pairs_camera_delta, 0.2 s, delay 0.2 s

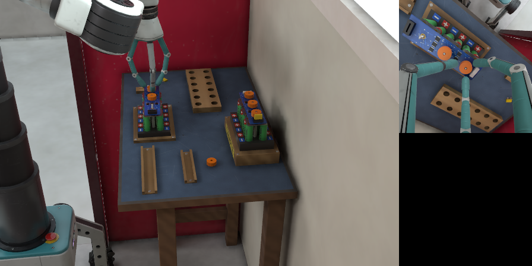R -136 -137 1498, 1 84 55, -20 -53 82, 32, tips 0 -22 199, 19 11 200, -19 11 199. Camera 804, -1 -84 -55

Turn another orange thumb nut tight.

position x=+0 y=+3 z=+2 rotation rx=+0.0 ry=-1.8 rz=-1.3 grip=+1 thumb thumb_x=+0 thumb_y=+0 thumb_z=+0 index index_x=+0 index_y=+0 index_z=+0 middle middle_x=-1 middle_y=+0 middle_z=+0
